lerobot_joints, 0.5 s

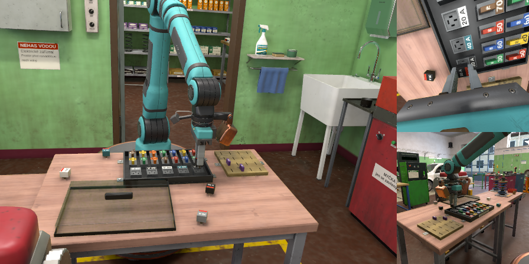R joints 17 5 117 0 58 -79, 626 -173 64, 0 0 -100, -89 46 0, 24. Camera 1367 -802 532, -72 60 -36, 62 78 7
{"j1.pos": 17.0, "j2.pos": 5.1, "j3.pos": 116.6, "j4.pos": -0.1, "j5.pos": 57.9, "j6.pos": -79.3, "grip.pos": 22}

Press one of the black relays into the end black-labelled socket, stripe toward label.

{"j1.pos": 16.9, "j2.pos": 5.3, "j3.pos": 117.3, "j4.pos": -0.1, "j5.pos": 57.2, "j6.pos": -80.1, "grip.pos": 0}
